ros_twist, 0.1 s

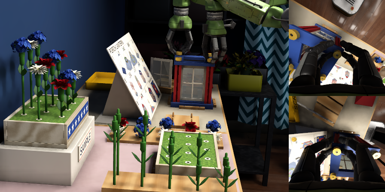R 639 -77 200, 1 -7 -100, -99 -15 0, 10, tips 19 -14 145, 18 12 145, -18 18 146, -18 -18 146. L 501 56 199, -5 -3 -100, -44 90 0, 14, tips 18 15 147, 18 -15 147, -18 -17 147, -18 21 149. Base. Camera 620 1903 537, 8 -96 -26, -100 -9 3

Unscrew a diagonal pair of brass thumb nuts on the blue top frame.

right_twist: {linear: {x: 0.031, y: 0.011, z: 0.001}, angular: {x: 0.00, y: 0.00, z: 1.87}}
right_gripper: {position: 0.000}
right_thumb: {thumb_x: 0.000, thumb_y: 0.033, thumb_z: -0.022}
right_index: {index_x: 0.000, index_y: -0.056, index_z: -0.029}
right_middle: {middle_x: 0.000, middle_y: -0.059, middle_z: -0.027}
right_ring: {ring_x: 0.000, ring_y: 0.059, ring_z: -0.030}
left_twist: {linear: {x: 0.023, y: -0.023, z: 0.002}, angular: {x: -0.01, y: 0.02, z: 1.97}}
left_gripper: {position: 0.015}
left_thumb: {thumb_x: 0.000, thumb_y: 0.000, thumb_z: 0.000}
left_index: {index_x: 0.000, index_y: 0.000, index_z: 0.000}
left_middle: {middle_x: 0.000, middle_y: 0.000, middle_z: 0.000}
left_ring: {ring_x: 0.000, ring_y: -0.010, ring_z: -0.010}
cmd_vel: {linear: {x: 0.000, y: 0.000}, angular: {z: 0.00}}
